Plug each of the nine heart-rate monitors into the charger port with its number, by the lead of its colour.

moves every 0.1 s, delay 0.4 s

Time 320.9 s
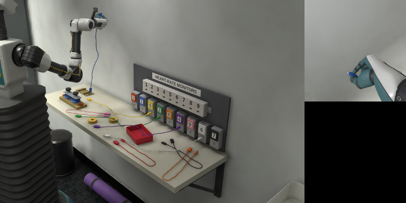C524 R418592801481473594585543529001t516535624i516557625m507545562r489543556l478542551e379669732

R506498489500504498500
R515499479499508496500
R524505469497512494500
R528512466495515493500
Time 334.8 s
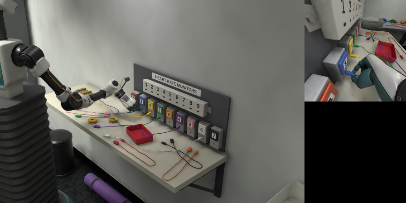C524 R480731736545584532558500418000t512539623i516558625m507545563r490543556l478542551e387695684

R505498508501501499500
R506498509501502499500
R505498510
hold
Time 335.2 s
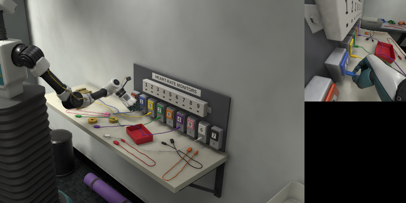C524 R480730736543585529556500417000t510540622i516558625m507545563r490543556l478542551e388693687

hold
hold
R504497508
hold
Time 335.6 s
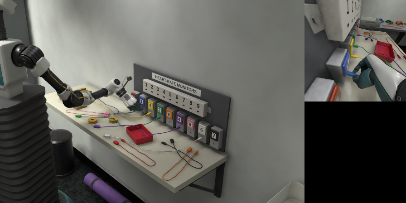C524 R481731736544585528553500415000t509541622i516558625m507545563r490543556l478542551e388692690

hold
R504498508
R505498508
R505498507
R505497507
R505496508
hold
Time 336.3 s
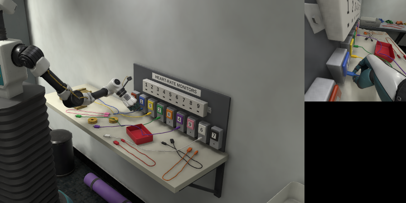C524 R481731736544585528553500415000t509541622i516558625m507545563r490543556l478542551e388692690

R504497509
R503497509
hold
hold
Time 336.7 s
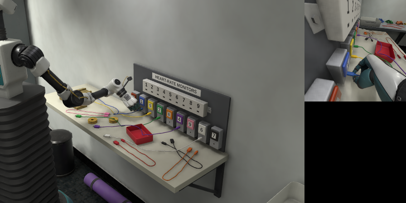C524 R481731736544585528553500415000t508541622i516558625m507545563r490543556l478542551e388692690

R500498504501495499500
R498498500501492499500
R496498497501490499500
R495498496501492500500
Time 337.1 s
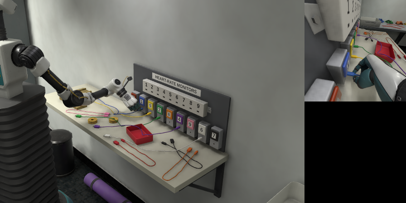C524 R482731736544585527553500415000t508541621i516558625m507545563r490543556l478542551e388692690

R496498497500495500500
hold
hold
hold
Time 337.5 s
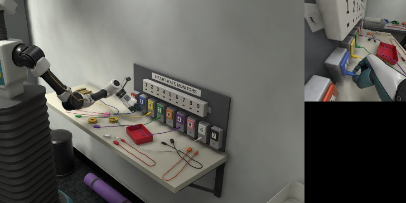C524 R481731735542585532561500421000t512540622i516558625m507545563r490543556l478542551e388694684

Rt504526488i505472485
Rt503517493i504480491m500500502r500499502l500499501
Rt501501499i500496498m500500504r500499504l501499503
Rt500489502i499508501m500498508r500498508l501498507
Rt500488502i499510501m499499509l501499504
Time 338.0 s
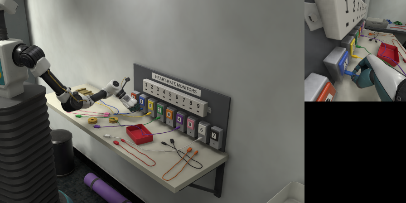C524 R480731735541585533563500422000t515540623i517556625m507545563r490543556l478542551e388695681

Rt501489502i499510501
Rt500495500i499504500m500500502r500500502l500500502
Rt500499500m500500501r500500502
R498497499i500499500m500500501
R496490497t500501500l500500501
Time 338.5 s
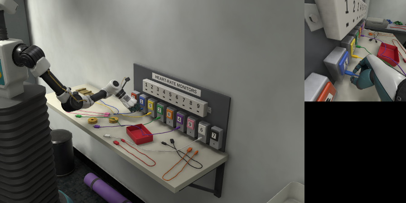C524 R480731735541585533563500423006t515532624i515562625m507543571r490541563l479540556e388695681

R493482494
R488477490
R483476486l501500501
R481477484
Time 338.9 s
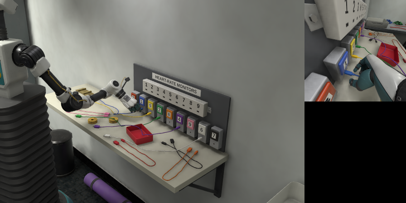C524 R480731735541585533563500423013t515527625i515566625m506543574r490540566l478540558e388695681

R483480485
R489488491
hold
hold
